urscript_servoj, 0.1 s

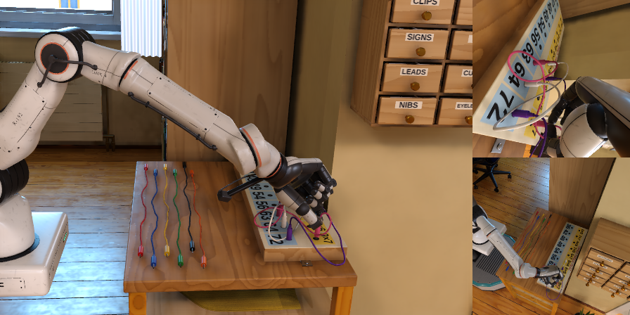R joints 20 28 90 53 48 -162, 803 -123 856, 64 -22 -73, 33 94 0, 0, tips 24 56 155, 26 78 158, 9 61 105, -14 57 94, -30 55 85. Torso joints 332. Base. Camera 454 -1249 1438, 12 93 -35, 99 -11 5
servoj([0.3433, 0.4829, 1.5650, 0.9308, 0.8436, -2.8293])
rq_move(255)
set_thumb([0.024, 0.056, 0.155])
set_index([0.026, 0.078, 0.158])
set_middle([0.009, 0.061, 0.105])
set_ring([-0.014, 0.057, 0.094])
set_little([-0.030, 0.055, 0.085])
set_torso([0.332])
set_base([0.000, 0.000, 0.0000])

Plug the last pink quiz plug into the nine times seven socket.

servoj([0.3445, 0.4890, 1.5690, 0.9416, 0.8400, -2.8422])
set_thumb([0.025, 0.058, 0.153])
set_index([0.027, 0.075, 0.156])
set_middle([0.009, 0.061, 0.104])
set_ring([-0.014, 0.058, 0.093])
set_little([-0.030, 0.056, 0.084])
